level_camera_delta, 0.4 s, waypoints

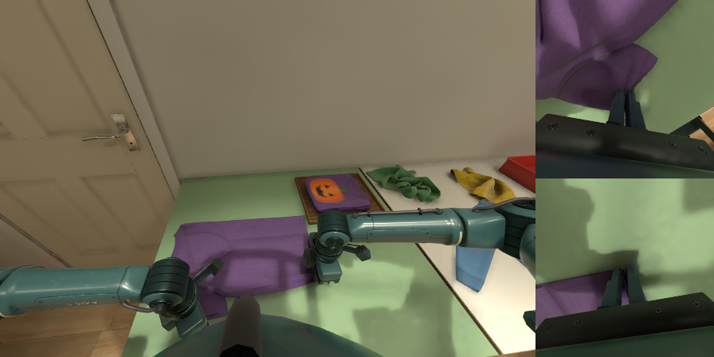R 135 549 243, 0 100 0, 9 0 -100, 11. L -165 549 138, 0 100 0, 60 0 -80, 5. Base. Head -6 40. Camera 1343, 0 64 76, 100 0 0

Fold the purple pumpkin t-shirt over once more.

R500504503500499501496 L499503501500500501502 B499500500
